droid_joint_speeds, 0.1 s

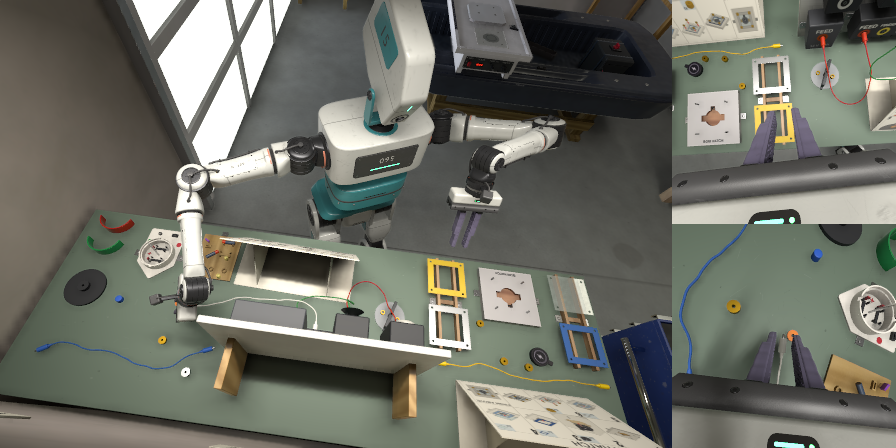R joints 81 91 -96 85 -115 89 96, 281 -713 63, -26 -42 -87, -96 20 19, 25. L joints 115 49 -87 125 -84 84 55, 426 135 277, 39 -17 -90, -38 -92 1, 25. Torso joints 401. Base. Camera 738 -411 1112, -48 22 -85, 33 94 6

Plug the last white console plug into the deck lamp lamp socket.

[-0.17, 0.25, -0.16, 0.37, -0.08, -0.57, 0.35, 0.83, -0.01, -0.01, -0.01, -0.02, -0.01, 0.00, -0.02, 0.81, 0.000, 0.000, 0.000, 0.00]
